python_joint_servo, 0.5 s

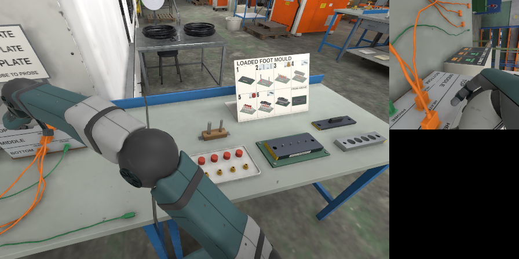R joints -47 38 54 37 -61, 591 541 194, 68 -4 -73, -3 100 -8, 28, tips 16 17 124, 15 76 125, 6 44 73. Torso joints 476. Base. Head -15 42. Camera 22 152 575, 72 -19 -67, -26 -97 0
arm.servo_j([-0.824, 0.665, 0.946, 0.643, -1.066])
arm.gripper.move(0.028)
arm.move_thumb(0.016, 0.017, 0.124)
arm.move_index(0.015, 0.076, 0.125)
arm.move_middle(0.006, 0.044, 0.073)
torso.move(0.476)
base.move(0.000, 0.000, 0.000)
head.move(-0.263, 0.733)

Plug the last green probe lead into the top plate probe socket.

arm.servo_j([-0.871, 0.567, 0.952, 0.732, -1.065])
arm.gripper.move(0.027)
arm.move_thumb(0.016, 0.017, 0.125)
arm.move_middle(0.006, 0.044, 0.075)
head.move(-0.262, 0.730)
